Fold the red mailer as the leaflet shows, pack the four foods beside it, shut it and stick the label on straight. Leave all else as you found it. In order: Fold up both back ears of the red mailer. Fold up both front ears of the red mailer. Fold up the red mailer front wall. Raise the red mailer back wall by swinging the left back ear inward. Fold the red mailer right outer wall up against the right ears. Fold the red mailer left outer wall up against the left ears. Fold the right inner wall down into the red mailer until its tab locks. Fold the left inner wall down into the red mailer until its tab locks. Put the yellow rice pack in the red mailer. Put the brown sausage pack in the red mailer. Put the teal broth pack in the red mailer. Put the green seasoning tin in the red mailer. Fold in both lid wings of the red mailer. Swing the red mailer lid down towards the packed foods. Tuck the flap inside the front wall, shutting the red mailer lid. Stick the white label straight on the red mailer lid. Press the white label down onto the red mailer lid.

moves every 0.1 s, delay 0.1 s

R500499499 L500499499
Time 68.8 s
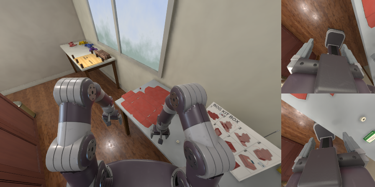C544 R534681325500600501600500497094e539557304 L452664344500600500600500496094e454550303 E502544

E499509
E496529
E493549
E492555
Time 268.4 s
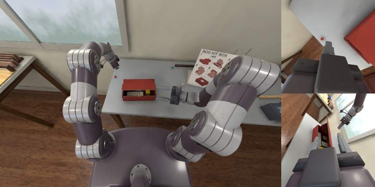C557 R526624332408521533499415552060e568547293 L454640403508594532552523418000e452559320 E500557

hold
hold
R495502503500500500484 L519505499500509503500
R489504507 L539512498500518506500
R487505509 L549516498500522507500
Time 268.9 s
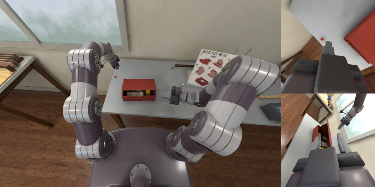C557 R525624333408521533499415552045e568547294 L456640403508595532548524416000e453559321 E500557

R488505509 L549516498500522507500
R487505508 L549515498501521507500
R486505507 L548515498501519506500
R486504507 L547515496500514503500
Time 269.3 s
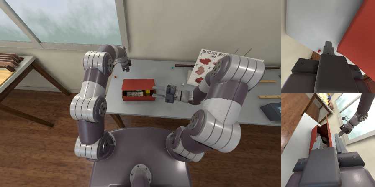C557 R520627337408521533499415553044e565549298 L477648402507595529516528405000e463564323 E500557

R486504507500501500488 L548516495500508501500
R486505507 L548517494
R487504506 L545516494501501499500
R489503505 L537513494
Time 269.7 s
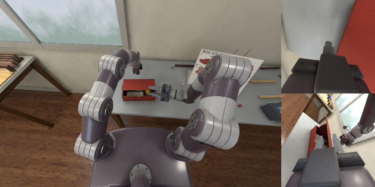C557 R513629341408521534500415553032e560552302 L500656400508596528502528404000e477571325 E500557

R491502503 L527509495500500499500
R495501501 L517507494497500500500
R498500500500500500468 L511506492494500501500
R499499499 L509505491493500502500
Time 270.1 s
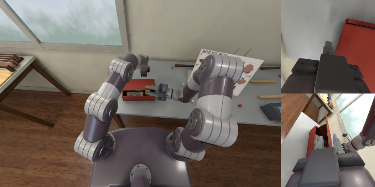C557 R510630342408521534500415553032e559552303 L510660399508596527502527404000e481575325 E500557

L507505490493500503500
L504502493
L501500497498500500500
L499499499
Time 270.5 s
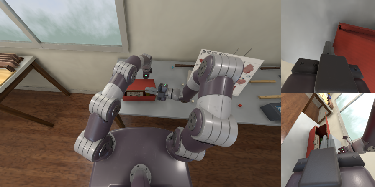C557 R510630342408521534500415553006e559552303 L513662395504598518501518402000e484579326 E500557

hold
hold
hold
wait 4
R499499499509500500500 L499499498
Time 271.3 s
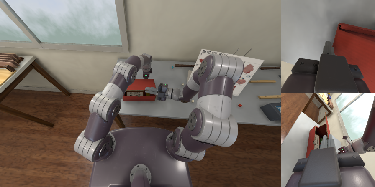C557 R510630342408521534500415553006e559552303 L513662395505598517501517402000e484579327 E500557

R499499500518500500500 L499499497
R499500501522500500500 L499499496
R499500504525500500500 L499499496
R499502509532501501500
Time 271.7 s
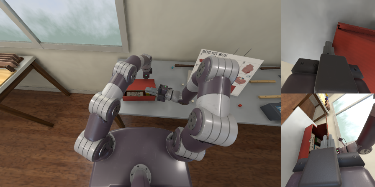C557 R510631343408512537498404526005e560557306 L513662395505598518501518402000e484578327 E500557

R499504515539501502500
R499506520543501502500
R499508523543500502500 L499500498
R499511521543500501500
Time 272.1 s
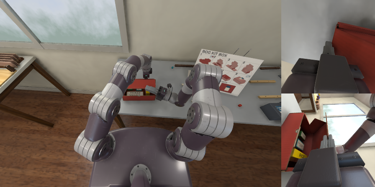C557 R510633350408487537500405467006e561574316 L513662395505598518501518402000e484578327 E500557

R499514517541501501500
R499512513535501500500
R500509510524501500510
R501507508509501500508
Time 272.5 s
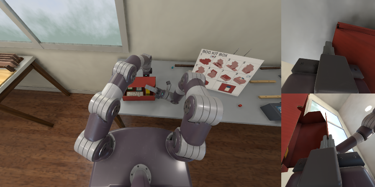C557 R510638355408470526501432426016e560590322 L513662394505598517501517401000e484578326 E500557

R503507507498501500500
R503504504496500500500
hold
hold
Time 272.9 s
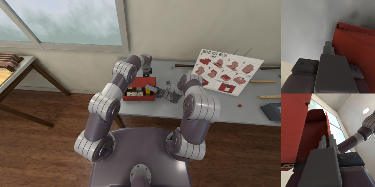C557 R511640357408470527501431427014e561592323 L513662395505598517501517402000e484578326 E500557

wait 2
R500503502482501500518 L499500498501500501500
R500507502464502501500 L499500498503500501500
R499510498456503501500e501477497 L500500497504499502500e501499498
R498511495456505502512 L500501497505499503500
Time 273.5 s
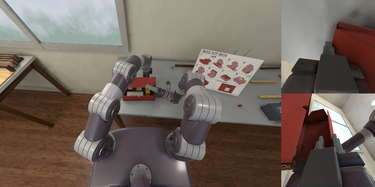C557 R511642358409480536500412453032e561586322 L513662395504598519501519402000e484577325 E500557

R498510493456507501500 L500501498507499504500
R498509490456506500509 L500501498509499505500
R499508488457506499500 L500501498510498506500
R499506489460505498500 L500502498511497506500
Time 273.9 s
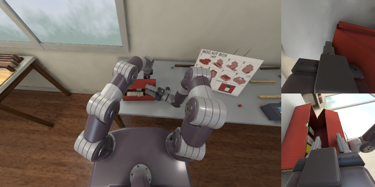C557 R511646355413506548500401513053e560573317 L513661395498596529500529404000e487575322 E500557

R499506489464504498500 L500502498511498506500
R500507491469503498500 L501502498511499505500
R500508493475501498500 L501503498511499503500
R500510494481500499500 L501503498511499502500
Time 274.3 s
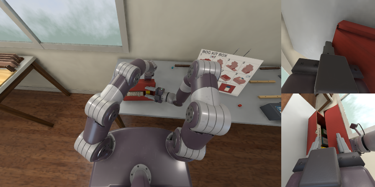C557 R511649350415531543500418558053e558563314 L513661395490590543501544410000e489574319 E500557

R500512496487500499500 L501504498511499502500
R500513497492501499500 L501504499511499502500
R500513497496501500500e499503502 L501504499510499502500e506502494
R500514498e501511506 L501504499510499502500
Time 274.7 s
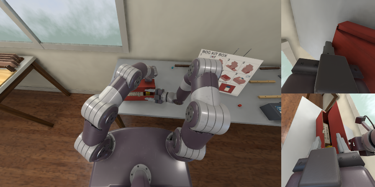C557 R511654348416538538499428570053e558564315 L513661396488582556501556417000e490574316 E500557

R500513497499500500500e501510510 L501504499511499502500
R500511496e501509507 L501504500510500501500e502508494
R500506498 L501505500506500501500
L501505499
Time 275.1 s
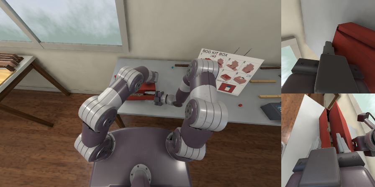C557 R511658345415538537499429571053e559568318 L513659396486572568501569428000e491574313 E500557

hold
hold
R500494497500501500489
R500486493
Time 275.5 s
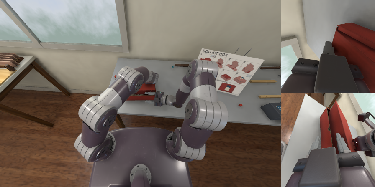C557 R511658345416538537499429571047e559567317 L513659396486572568501569428000e491574313 E500557

R500472493
R499464497500500500512
R499474512
R499491525
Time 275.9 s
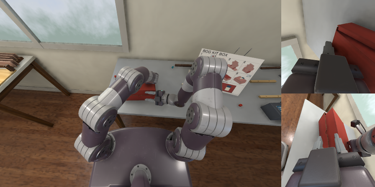C557 R511648343416539538500429571044e558558311 L513659396486572568501569428000e491574313 E500557

R500510518 L500503502498500501500
R501524501 L500501504496500500500
R501531492 L499498506495500500500
R500531492 L500494506495500500500
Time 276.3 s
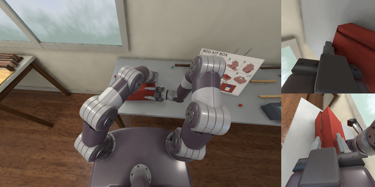C557 R510652348416538537500430571054e558564316 L513660396486575565501566425000e490573314 E500557

R499526494 L499495504496500500500
R499519496 L499496502497500499500
R499510498 L499497501
hold
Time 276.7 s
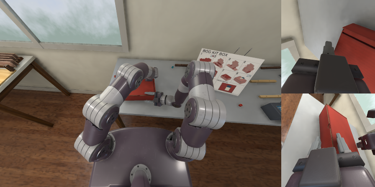C557 R510662347416538538500429571054e559571319 L513658398486578561501561421000e490573316 E500557

hold
hold
R510478493500501499500 L500497499499501500500
R523459488501503497500 L500494499498501500500
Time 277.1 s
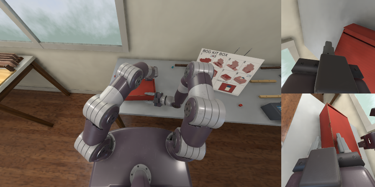C557 R511662346416538538500429571054e560569318 L513658398487579560501561421000e490572316 E500557

R542464490503506494500 L499492499498500500500
R556482495505510492472 L499492499498500500500
R565493499506511491500 L499494500497500500500
R567497500506512491500 L499494501497500499500
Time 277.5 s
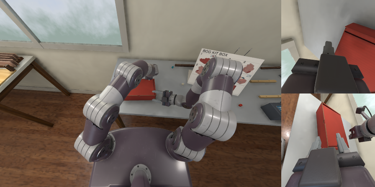C557 R527650344423542548501426567039e569558307 L513655399487580558500559419000e490571317 E500557

R568498500506512491500 L499494501497500499500
R568498500506512490500 L499492500
R568498499506512490500 L499492499498500500500
R568497499507513490500 L499492500497501500500
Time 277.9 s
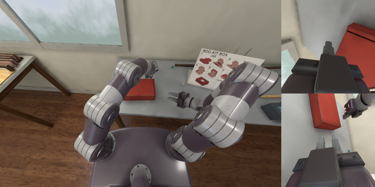C557 R555650343438546563502420560026e581556295 L513653399488583555501555417000e489570317 E500557

R569497500508513491500 L499493500
R569497500508513492500 L499494500498500499500
R569496499509512492500 L499494500497500499500
R570495499510512492500 L499493500
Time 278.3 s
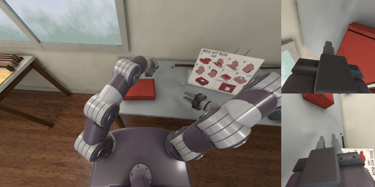C557 R588649344458544579502413550026e594559285 L513650399489585551500552415000e488568317 E500557

R569495499510513493500 L499492500498500500500
R569495498510513493500 L499493500497500500500
R570495498510513493500 L499493500
R568494498510513493500 L499493500498500499500
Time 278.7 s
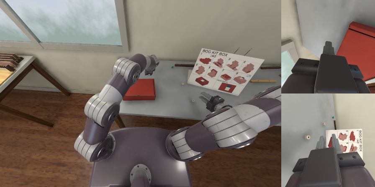C557 R617647343477535591501407536026e604566280 L513647400489587548500549413000e487568318 E500557

R555495498508511494500 L499495500498500499500
R540496498506508496500 L499496500
R521496498504505497500 L498497499499500500500
R508497498
